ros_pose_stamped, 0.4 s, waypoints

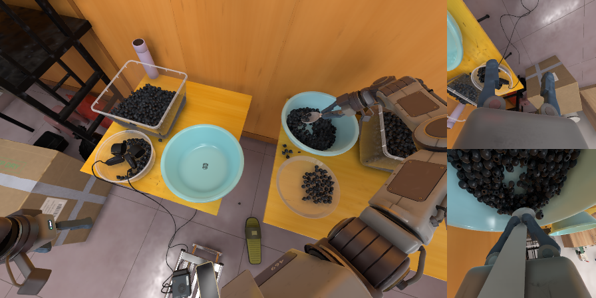R 335 -580 126, 36 40 -84, -76 66 -1, 2. L 370 270 264, 0 0 -100, 0 100 0, 72. Base. Head -32 66. Camera 211 -31 666, 35 -21 -91, -52 -85 0
right_pose: {position: {x: 0.3352, y: -0.5802, z: 0.1263}, orientation: {x: -0.399, y: 0.872, z: 0.114, w: 0.258}}
right_gripper: {position: 0.0022}
left_pose: {position: {x: 0.3703, y: 0.2700, z: 0.2644}, orientation: {x: 0.000, y: -1.000, z: 0.001, w: 0.000}}
left_gripper: {position: 0.0720}
base: {forward: 0.0000, left: 0.0000, turn_left: 0.000}
head: {pan: -0.551, tilt: 1.149}

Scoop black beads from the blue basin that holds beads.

right_pose: {position: {x: 0.3328, y: -0.5829, z: 0.1650}, orientation: {x: -0.396, y: 0.858, z: 0.137, w: 0.297}}
right_gripper: {position: 0.0005}
left_pose: {position: {x: 0.3705, y: 0.2701, z: 0.2645}, orientation: {x: 0.000, y: -1.000, z: 0.000, w: 0.000}}
base: {forward: 0.0001, left: 0.0001, turn_left: 0.000}
